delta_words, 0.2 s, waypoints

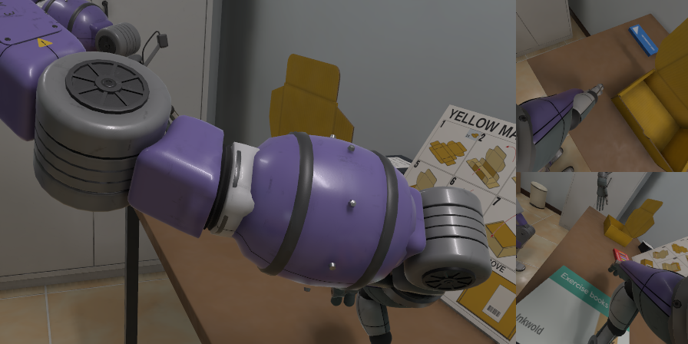R 143 369 522, -1 100 4, -10 -4 99, 96, tips 15 -36 106, 21 129 107, 4 130 108, -12 131 104. L -154 292 1091, 54 61 -58, -1 -68 -73, 28, tips 55 -104 74, 26 -141 101, 4 -154 102, -18 -145 98. Base. Camera 1172, 3 31 95, 100 -8 0

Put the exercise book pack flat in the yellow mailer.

R left 3 down 38 near 25 tipaway 0t500503504i500496503m500496503r500496504 L right 0 open 1i500497496m500500500 B500499500
